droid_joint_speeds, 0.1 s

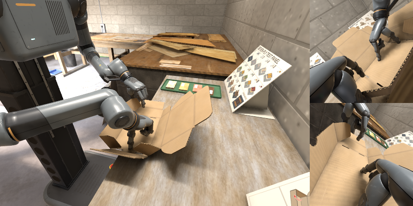R joints 14 35 -44 107 50 -55 -26, 463 -54 14, 1 2 -100, 34 94 2, 72, tips 17 -15 121, 29 104 124, 6 44 75, -13 40 67. L joints -26 35 -37 125 -17 -32 34, 395 126 53, 28 -11 -95, -88 36 -31, 31, tips 17 -13 124, 26 -78 125, 6 -44 75, -13 -40 67. Torso joints 736. Base. Camera 633 -460 454, -22 82 -53, 96 26 0

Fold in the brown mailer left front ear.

[-0.01, 0.00, 0.00, 0.01, -0.02, 0.00, 0.01, 0.38, 0.000, 0.000, 0.000, 0.000, 0.001, -0.010, 0.000, 0.000, 0.000, 0.000, 0.000, 0.000, 0.83, 0.24, -0.43, 0.05, 0.78, -0.50, -0.26, 0.70, 0.000, 0.000, 0.000, 0.000, 0.000, 0.000, 0.000, 0.000, 0.000, 0.000, 0.000, 0.000, 0.000, 0.000, 0.000, 0.00]
